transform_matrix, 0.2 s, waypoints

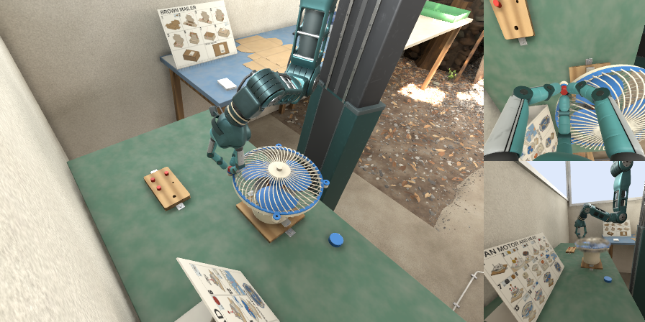R 339 115 967, -1 0 -100, -93 36 0, 13, tips 0 -15 150, 12 7 152, -14 8 151. Base. Camera 531 593 1479, -31 -65 -69, -92 39 5
matrix: -0.363 -0.932 -0.005 0.339 -0.932 0.363 -0.002 0.115 0.004 0.004 -1.000 0.967; gripper: 0.013; thumb: 0.000 -0.015 0.150; index: 0.012 0.007 0.152; middle: -0.014 0.008 0.151
base: 0.000 0.000 0.000

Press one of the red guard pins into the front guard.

matrix: -0.351 -0.936 -0.004 0.356 -0.936 0.351 -0.001 0.103 0.002 0.003 -1.000 0.978; thumb: 0.000 -0.014 0.150; index: 0.014 0.008 0.152
